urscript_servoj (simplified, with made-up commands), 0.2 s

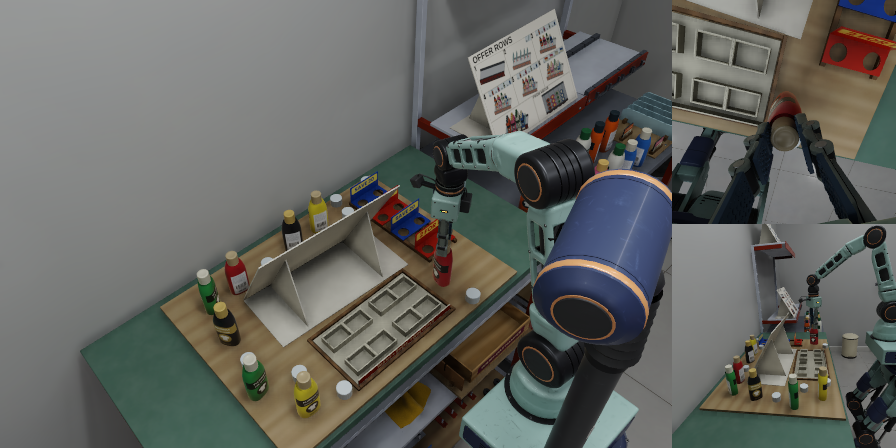R joints 6 12 -14 114 3 55 -51, 418 -133 190, 0 -1 -100, 50 -87 0, 29. Torso joints 374. Base. Camera -199 662 1239, 57 -43 -70, -65 -76 -6
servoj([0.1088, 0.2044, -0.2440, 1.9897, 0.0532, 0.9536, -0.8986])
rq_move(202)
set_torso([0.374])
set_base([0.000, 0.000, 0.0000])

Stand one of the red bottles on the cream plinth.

servoj([0.0787, 0.1944, -0.1725, 1.9850, 0.0364, 0.9657, -1.0913])
rq_move(255)
